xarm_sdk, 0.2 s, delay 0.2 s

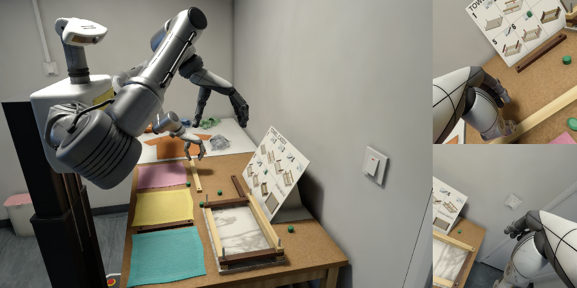R 496 -258 517, 0 0 -100, 100 0 0, 104, tips 9 -10 133, 25 112 135, 7 113 135, -11 113 131. L 395 377 110, 1 0 -100, -99 -13 -1, 32, tips 15 -27 134, 25 -75 135, 6 -75 135, -11 -76 131. Base. Camera 465 -1010 771, 3 92 -39, 100 -4 -2
right.set_servo_cartesian([496.5, -257.9, 516.6, -180.0, 0.0, 90.1])
right.set_gripper_position(850)
right.move_thumb(8.8, -10.0, 133.1)
right.move_index(24.9, 112.2, 134.9)
right.move_middle(6.5, 112.7, 135.3)
right.move_ring(-11.4, 113.1, 131.3)
left.set_servo_cartesian([394.8, 377.2, 110.4, -179.7, -0.1, -82.7])
left.set_gripper_position(262)
left.move_thumb(14.6, -26.6, 134.2)
left.move_index(25.0, -74.7, 135.1)
left.move_middle(6.3, -74.9, 135.2)
left.move_ring(-11.0, -75.9, 131.1)
base.move(0.0, 0.0, 0.0)

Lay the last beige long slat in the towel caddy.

right.set_servo_cartesian([499.5, -258.2, 515.1, -179.9, 0.0, 90.0])
left.set_servo_cartesian([391.3, 385.4, 51.0, -179.9, -0.1, -82.7])
left.set_gripper_position(263)
left.move_thumb(14.6, -26.8, 134.3)
base.move(0.1, 0.0, 0.0)
